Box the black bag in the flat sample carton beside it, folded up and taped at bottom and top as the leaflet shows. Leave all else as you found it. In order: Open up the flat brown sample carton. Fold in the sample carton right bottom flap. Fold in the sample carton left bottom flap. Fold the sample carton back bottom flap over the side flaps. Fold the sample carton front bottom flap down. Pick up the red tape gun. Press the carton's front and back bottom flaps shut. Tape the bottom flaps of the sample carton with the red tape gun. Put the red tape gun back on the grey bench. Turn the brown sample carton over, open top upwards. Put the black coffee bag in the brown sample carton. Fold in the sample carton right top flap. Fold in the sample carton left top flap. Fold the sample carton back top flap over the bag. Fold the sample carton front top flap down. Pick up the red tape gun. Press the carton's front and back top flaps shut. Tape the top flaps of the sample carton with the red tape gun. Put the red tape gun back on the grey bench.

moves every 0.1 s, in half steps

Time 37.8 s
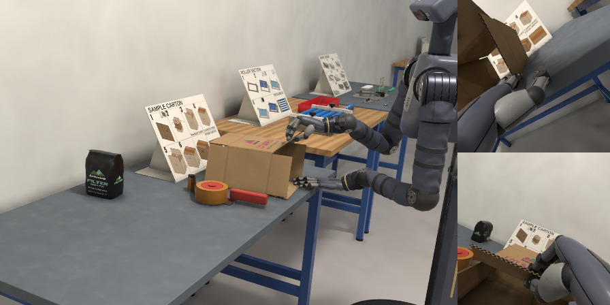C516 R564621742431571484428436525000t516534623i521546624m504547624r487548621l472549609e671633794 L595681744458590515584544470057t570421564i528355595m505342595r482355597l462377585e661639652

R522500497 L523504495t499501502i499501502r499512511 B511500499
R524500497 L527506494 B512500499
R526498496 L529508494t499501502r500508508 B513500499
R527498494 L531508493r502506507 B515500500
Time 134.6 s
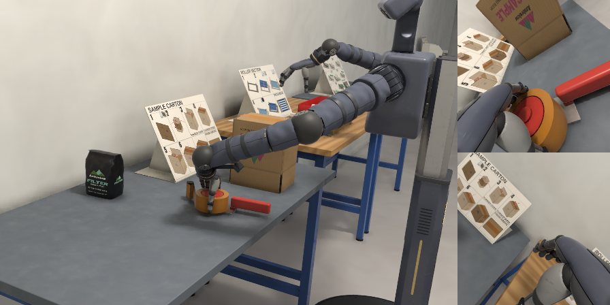C516 R575586831486599504404486524093t515493624i521601625m504601625r488602622l472599605e679560852 L497658666502599514486514402096t515506624i521388619m504390624r487393622l472396602e559583619

hold
hold
L500498500t498484502i499509503m501510502r501509502
Lt499500500i500500501m500500501r500500501
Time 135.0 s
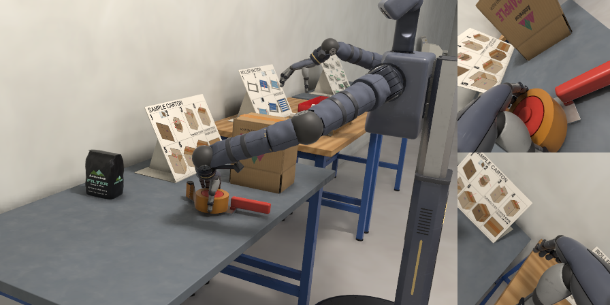C516 R575586831487599503404486525093t515493624i521601625m504601625r488602622l472599605e678560852 L497658666502599514486514402096t515507624i521387619m504390624r487392621l472396602e559583620

Lt500501500i500499499m500499499r500499499l500498499
Lt500502500i500498498m500497498r500497499l500497498
Lt500503500i500497497m500497497r500497498l500496497
L502498500t500507498i500491493m500493494r501496497l500492494
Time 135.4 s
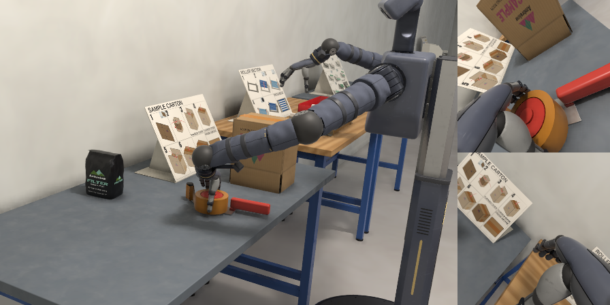C516 R575586831487599504404486525093t515493624i521601625m504601625r488602622l472599605e678560852 L497658666501599514487514402096t515512623i521384617m504386622r487389620l472393600e559583620

Lt500517492i500487491m500489491r501492494l500490492
Lt502520487m500493494r500493494l500491493
Lt499512492i500495497m500497498r500492495
Lt496502497i500501502
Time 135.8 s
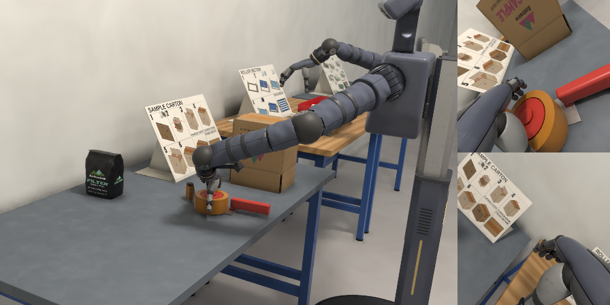C516 R575586831487599503404486525093t515493624i521601625m504601625r488602622l472599605e678560852 L497658666502599514486514402096t516530613i521373609m504378616r488380613l472382592e559583620

Lt499497501i500505504
Li500506505
Li500505504
hold
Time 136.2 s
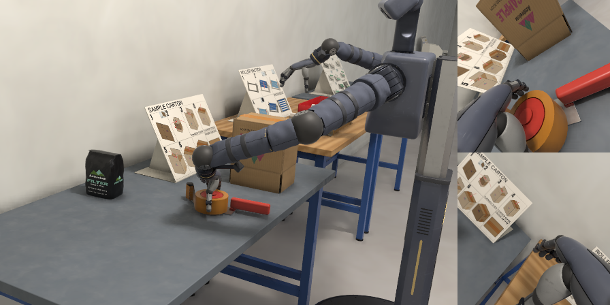C516 R575586831487599503404486525093t515493624i521601625m504601625r488602622l472599605e678560852 L498658666502599514486514402096t515527614i521379614m504379616r488379613l472382592e559583620

hold
hold
hold
hold
L498500500
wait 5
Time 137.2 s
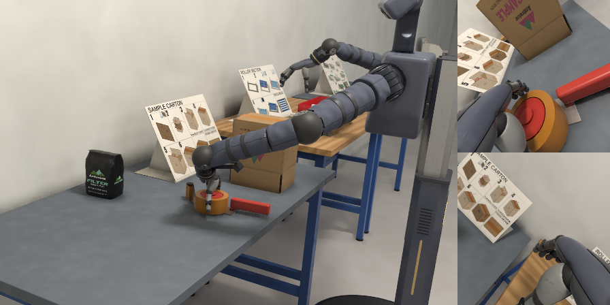C516 R575586831487599503404486525093t515493624i521601625m504601625r488602622l472599605e678560852 L497658666502599514486514402096t515527614i521379615m504379616r488379613l472382592e559583620

Le506514501
Le511526502
Le511528504
L500500502e509524504
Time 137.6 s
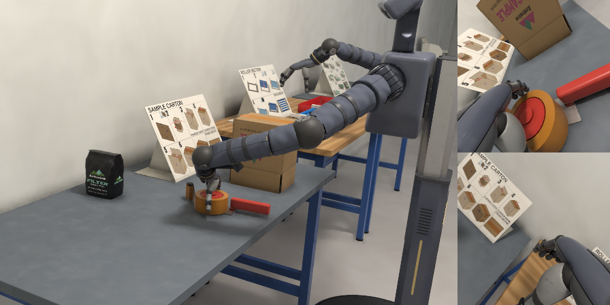C516 R575586831487599503404486525093t515493624i521601625m504601625r488602622l472599605e679560852 L497658666502599514486514402096t515527614i521379615m504379616r488379613l472382592e561587620

Le507524505
Le508524507
Rt500506500i500493500m500494500r500494500l500495502 L500482500t500496503i500507505m500507505r500508505l500507506e508512500
Rt500511500i500488500m500488500r500488500 L500438498t500488507i500512508m500513508r500513508l500512509e508484480
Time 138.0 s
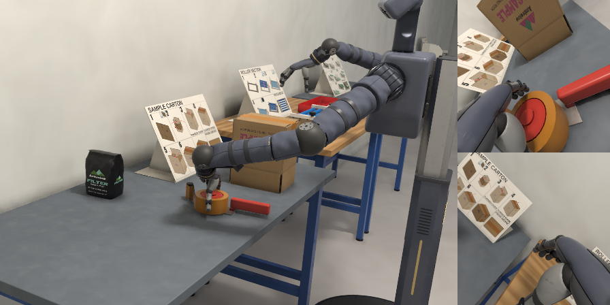C516 R575586831487599503404486525091t516494625i521600626m504600625r488601622l472598606e679560852 L497657666502599514486514402096t515527614i521380616m504380617r488380614l472383593e563592621

Rt499511500i500489500r500488500l500495502 L500404500t500488507i500513508m500513508r500513508l500511509
Rt499501500i499500500m500499500r500494500 L500398502502496502500i500514506m500513505r500512505l500510507
Rt500515500i500493500m500496499r500497500l499499500 L500414502509492502500t500496503i500514504m500512502r500513502l501509506
Rt500501500i500501500m500500499 L498440502515484505500t500497502i500511502m500512501r500512500l501509505
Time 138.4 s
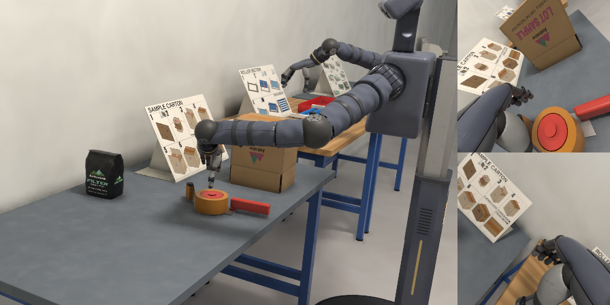C516 R575586831487599503404486525073t515503625i521591626m504591625r488590622l473589609e679560852 L497636667500599516489516402096t515515621i521398625m504397625r488397622l472398603e565584613

R500500500t501516499i500491500m500494499 L497462505522476507500t500492503i500510501m500512500r500511500l501507504
Rt500496499i500500499m500499500 L497468507525472511500t500487502i500511500m500512500r500511500l500508504
Rt500509499i500494499m500496500 L497468507525472511500t500488502i500510500m500510500r500505500l500509503
Rt500493500i500503500m500501501 L497468507525474511500t500489500i500503500m500505500r500505500l500505502
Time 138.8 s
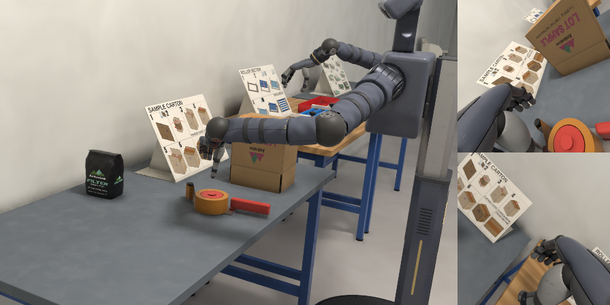C516 R575586831487599503404486525060t515511624i521585625m504587625r488589622l473586610e679560852 L496628669488594532507533406077t515503625i521412626m504411625r488410622l472409608e573579605

Rt500495500 L495468507525474511500t500489500i500503500m500503500r500503500l500503501
L495468507525474511500t500493501i500503500m500502500
Ri500501500 L497468507525474511500t500499500i501500500m500501500l500499500
L497470507523474511500t500497500i500501500m500501500l500500499
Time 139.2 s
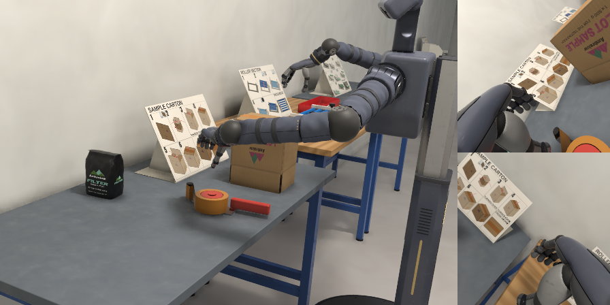C516 R575586831487599503404486525066t515507624i521588626m504588625r488588622l473586610e679560852 L495620671473585545521551417065t515494625i521415626m504414625r488413622l472411609e580574598

L498470509523474511500t501481498i500508499m500505499
L498468511525474511500t500498500i500501500m501500500
L496470509525474511500t500502500m500499500l500499500e535532490
L498472509524472509500l500499500
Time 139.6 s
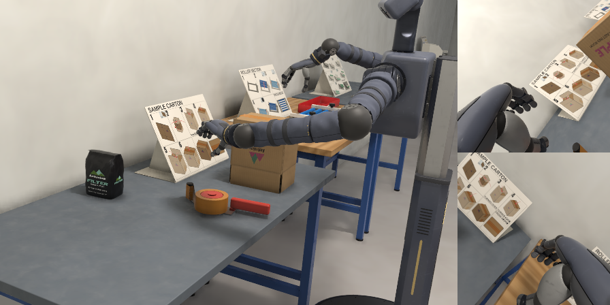C516 R575586831487599503404486525066t515506624i521588626m504588626r488588622l473586610e679560852 L493613673456573552532567433058t515488625i521416626m504415625r488413622l473415610e587574595

L497470507524472509500
L497468507523474511500l499498499
L498468511523474511500
L496470511525474511500
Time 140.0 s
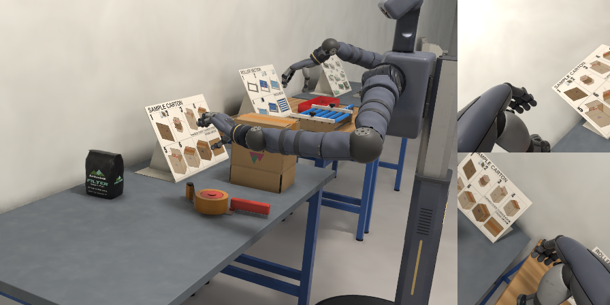C516 R575586831487599504404486525066t515506624i521588626m504588626r488588622l473586610e679560852 L492605675440560553538580454062t515492625i521415626m504414625r488413622l473415610e596589596

L499470513523474509500l500499499
L505472513513478503500l500499500
L514476515503486493500
L522482518492494481500l500499499
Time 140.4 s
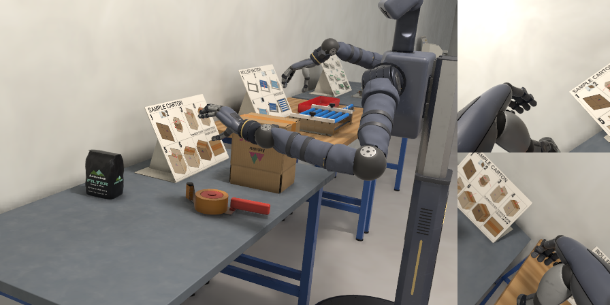C516 R575586831487599503404486525066t515506624i521588626m504588626r488588622l473586610e679560852 L493599678431554549544584469063t515492625i521415626m504414625r488413622l473415611e600599600

R499502496496500501500 L529486520482498473500l499498499
R497504484485498505500 L531488520479500470500l499497499
R496508474477498509500 L531488522479500468500l499496499
R496510472474498512500 L532486526479500468500
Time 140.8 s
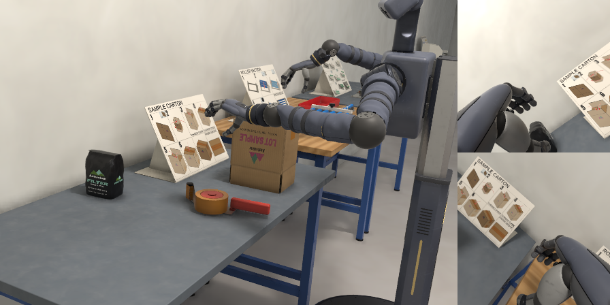C516 R575587827483598494404485525066t515506624i521588626m504588626r488588622l473586610e680561852 L500597681444574538561568458063t515492625i521415626m504414625r488413622l472413609e593572592

R496510472474498512500 L531488528479500468500e464432504
R496510472473496510500 L530490526479500470500e467462509
R496510470473496510500 L531488522479502470500
R494510473474498512500 L531490522479502468500
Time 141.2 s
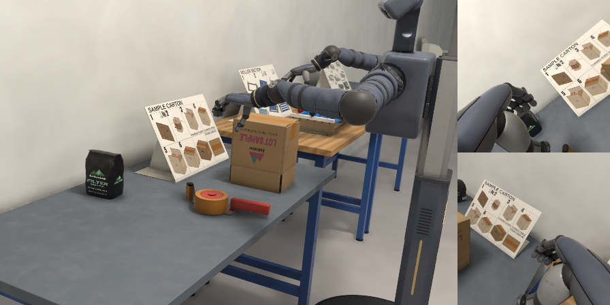C516 R573589820475593474405482526066t515506624i521588626m504588626r488588622l473586610e684561851 L507595686464590525574544449063t515492625i521415626m504414625r488413622l472412609e586561593

R494510473474498512500 L529492520483502469500
R496512472473498510500 L524496517498504474500
R496512470473498510500 L517500513516504478500
R495510468474496512500 L512504510526504480500
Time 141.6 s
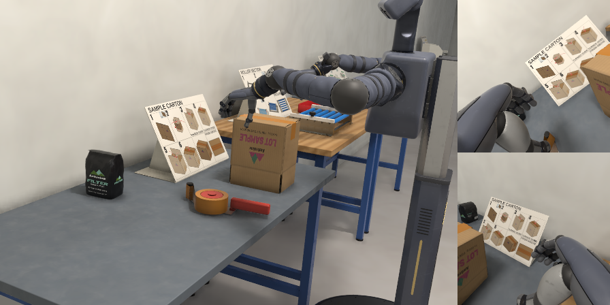C516 R572591813469584456406480528066t515506624i521588626m504588626r488588622l473586610e687562851 L514595690484596524580527446063t515492625i521415626m504414625r488413622l472412609e582556595

R495510468474496512500 L511506506531506481500
R494512473475498509500 L511508506533506481500
R494512473473498510500 L512508510533506481500
R494512471474496512500 L512508510533506483500
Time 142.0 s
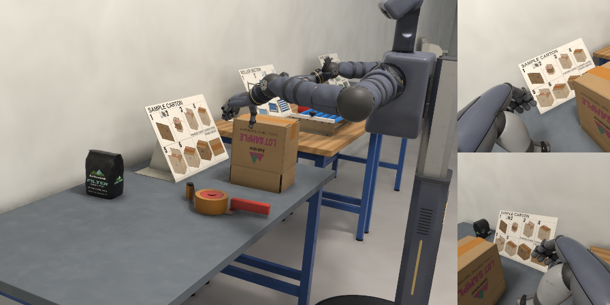C516 R570593806463570439407478530066t515506624i521588626m504588626r488588622l473586610e687564850 L517596693499589546581528449063t515492625i521415626m504414625r488413622l472412609e585560594

R496514470474496512500 L512508510533506483500
R495512468473498510500 L514510507533506481500
R493512469473498510500 L514508509533506481500
R493514469473496510500 L512508510533506481500
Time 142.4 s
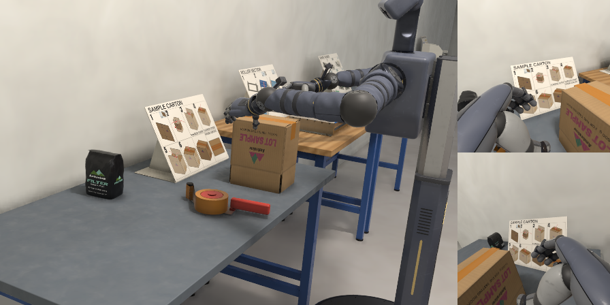C516 R569595798460554426408476533066t515506624i521588626m504588626r488588622l473586610e686567850 L520597696513573566583528452063t515492625i521415626m504414625r488413622l472412609e587563593

R493514469474496512500 L510508510533506483500
R493514469476498511500 L512508510533506483500
R493512469475498509500 L512508510533506481500e505544503
R495512468473498510500e501592467 L512508510533506481500e514584509
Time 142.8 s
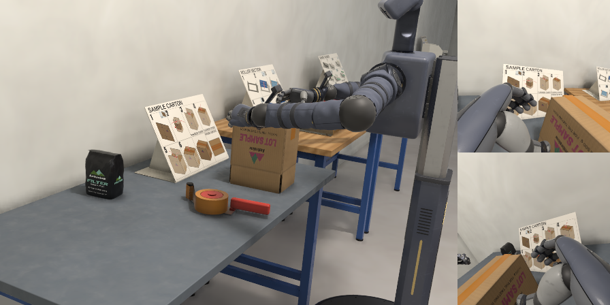C516 R567598791458535416410475535066t515506624i521588626m504588626r488588622l473586610e685583847 L523598698526552581585528455063t515492625i521415626m504414625r488413622l472412609e587568594

R495514468473498510500e503598456 L515510513533508483500e520608518
R495514468474496512500e501600447 L515512513533508483500e526612527
R493514469474496512500e497596439 L515512513533506481500e528610535
R491516469476498511500 L515512511531506481500e532606542
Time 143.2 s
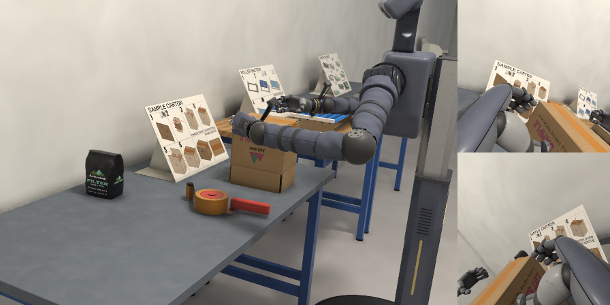C516 R566600784458514410411475538066t515506624i521588626m504588626r488588622l473586610e685604836 L527600701536526590586527458063t515492625i521415626m504414625r488413622l472412609e592592599

R489526470480498511500 L513512512531506483500e531600550
R483540469488498513500 L511516514531506483500e528590555
R477552470495500513500 L511532522527504490500e529588567
R474562473501500514500 L506562536517502504500e525592587
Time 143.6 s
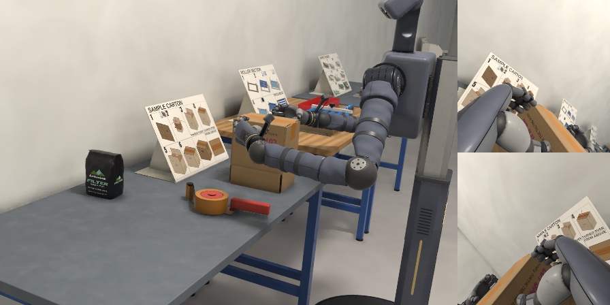C516 R562608777458500409413471540066t515506624i521588626m504588626r488588622l473586610e681622819 L530603705541501591588526460063t515492625i521415626m504414625r488413622l472412609e599613612

R472570475505500515500 L500588549510500516500
R470574474507500515500 L500596555508500519500
R475562477506500511500 L502580545508500517500
R487530486503500505500 L501542522
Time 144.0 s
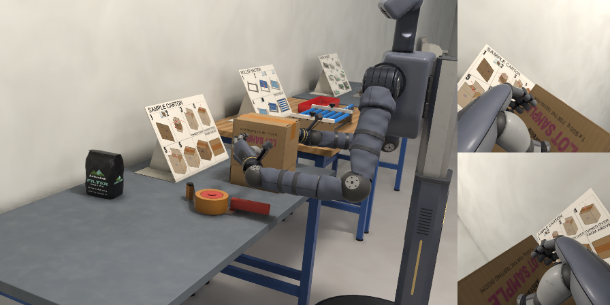C516 R556623772458500409417460538066t515506624i521588626m504588626r488588622l473586610e674633802 L530622716542499591584540462063t515492625i521415626m504414625r488413622l472412609e601628632

L501510506
R502500502
L500500498498500500500
R497500497 L501500506
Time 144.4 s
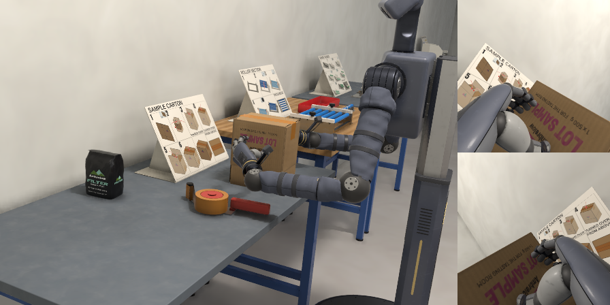C516 R556624771458500409417459538066t515506624i521588626m504588626r488588622l473586610e673633801 L530624716542500591583541462063t515492625i521415626m504414625r488413622l472412609e601629633

R492500483 L509500525
R490498473 L516500537
R490498472 L518498535e502504510
R489500476 L511498524e501502504
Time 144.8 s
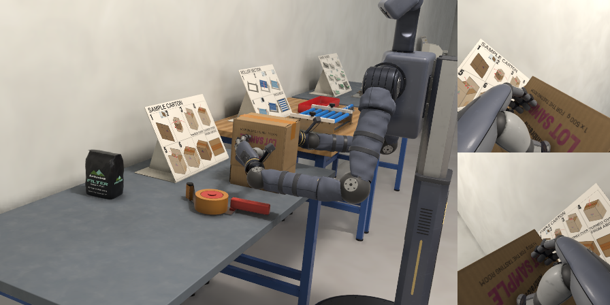C516 R554623767458500409417459538066t515506624i521588626m504588626r488588622l473586610e672634799 L533624723542500591583541462063t515492625i521415626m504414625r488413622l472412609e602630635

R493500485 L504500511
L504500507
L506500507500502500500
hold
hold
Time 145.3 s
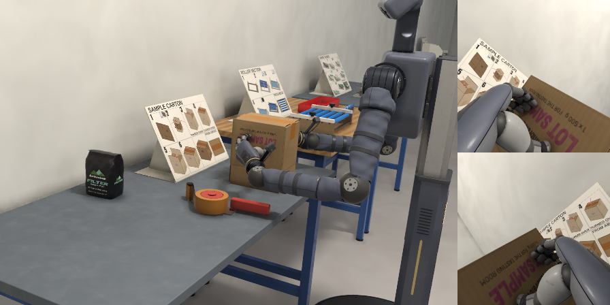C516 R553623766458500409417459539066t515506624i521588626m504588625r488588622l473586610e671634798 L533623724542500591583541462063t515492625i521415626m504414625r488413622l472412609e602630635

R498488492t500499500 L506490507t500499499
R498476492 L506476507i500499499
R500464492499500496500m499500501 L506464507498502498500m500500501
R500458490496498493500m499501501e500482545 L505460505496502493500
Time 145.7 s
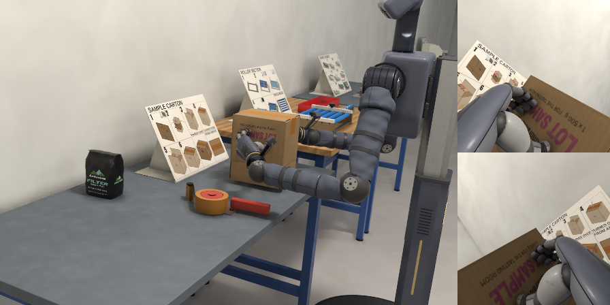C516 R553618766457500410417461539066t515506624i521587625m504587625r488588622l473586610e671633801 L533618724542500591584539462063t515493624i521414625m504414625r488413622l472412609e601629633

R500466492492498483500 L507468505492502481500
R500480492488498472500 L508480507488502472500
R500486492485498468500 L506486507487502468500t501499501i500501501
R500488492485498468500 L506488507487502468500e470452447
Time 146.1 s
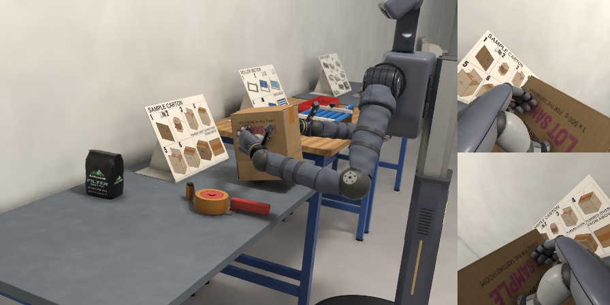C516 R553613766457500410411483542067t515505624i521588626m503587625r488588622l473586610e671625817 L533614724541500591590517460063t515493624i521414625m504415625r488413622l472412609e599623624

R501488494485498467500m500502501 L506488509485502468500e464446446
R501490494485498467500t501501500 L508488510485502468500m501499501e461444453
R501496496485498468500m501503501 L509494512487502466500
R503502495485498468500 L509500512487502466500t500498500
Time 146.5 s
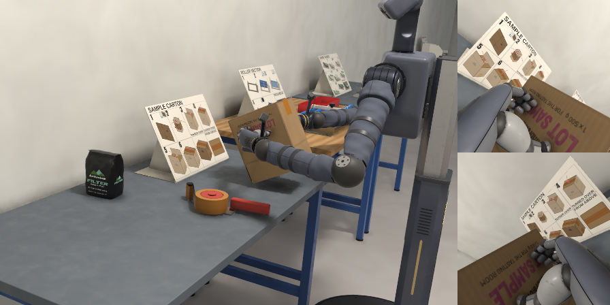C516 R553612767457500410410509542067t515506624i521588625m504587625r488588622l473586610e666608835 L533612724541500591591490459063t515492625i521415626m504415625r488413622l472412609e591610613

R503504497485498467500 L509502514485502468500
R503504497485498467500e459412548 L511504514485502468500m500499501
R503504497485498467500 L511504514487502466500
R504504499485498468500 L511504514487502466500
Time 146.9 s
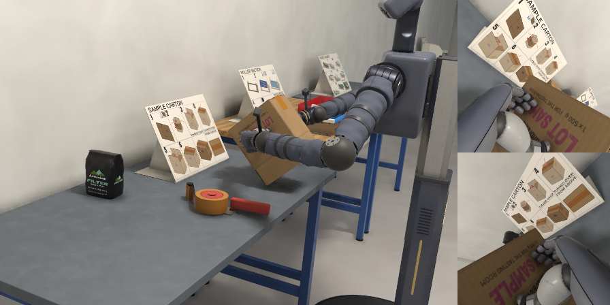C516 R554614768457500410416536540067t515506624i521588625m504588625r488588622l473587610e659591845 L534614726541500591585464461062t515491624i521415626m504414625r488413622l472412609e582597608

R504504499485498468500m499502501e462426523 L512504516485502468500
R504506499485498467500 L512506516485502468500
R502508500485498467500 L510508516487502466500m500500501
R504508499485498467500 L510508516487502466500
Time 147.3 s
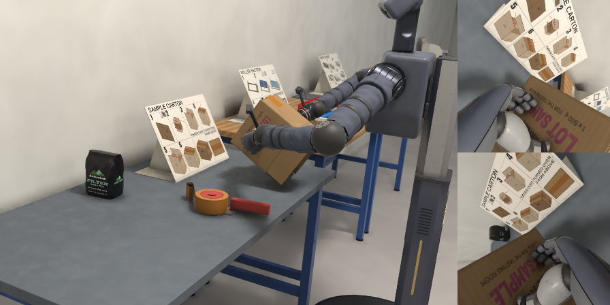C516 R554616770457500410428560535067t515506624i521588625m504588625r488588622l473587610e653576849 L535616728542500591573441467062t515491624i521415626m504413625r488413622l472412609e573587608

R504508499485496468500t502500501 L512508516487502466500
R504508501485496468500 L512508516487500466500t500501500m500501501
R504508501485498467500 L510508516485500468500
R502508502485498467500t501499500 L510508516485502468500
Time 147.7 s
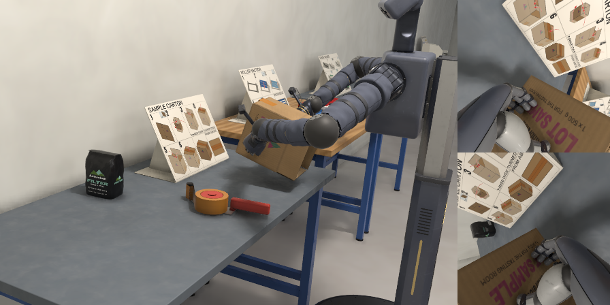C516 R556618772458500409444579526066t515507625i521588625m504588625r488588622l473587610e647563850 L536618730541501591557421475062t515491624i521415626m504414626r488413622l472412609e569583610

R502508502485498467500t501501500i500499500m500499500 L510508516487502466500m500501501
R503508503485500467500t500507500i500496500m500498500 L510508518487502466500t500501500e476498522
R503508503485500468500t501513499i500493500m500496500 L510508518487502468500
R504508501485498468500m500496500 L510508516487502468500
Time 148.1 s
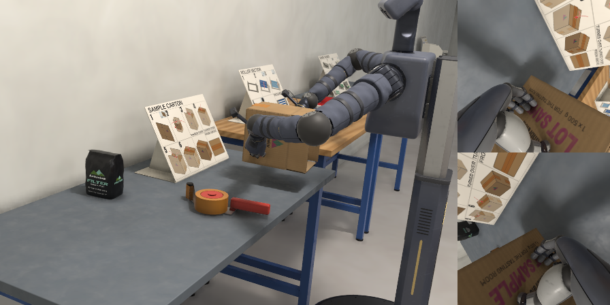C516 R557620775457500409465592516058t515512625i521583626m504587625r488588622l473587610e643554849 L537620732542501591535408485062t515492624i521415626m504414626r488413622l472412609e564582614

R504508501485498467500t500509499i500497500m500497500 L508508517487500466500m500501500
R502510500485498467500t499500500i500501500m500499500 L508508517487500466500t500501500
R502512500485498468500t499495500i500502500e485502495 L507512515487500466500
R504512499485498468500t500494500i500503500e491514498 L507512515487502466500
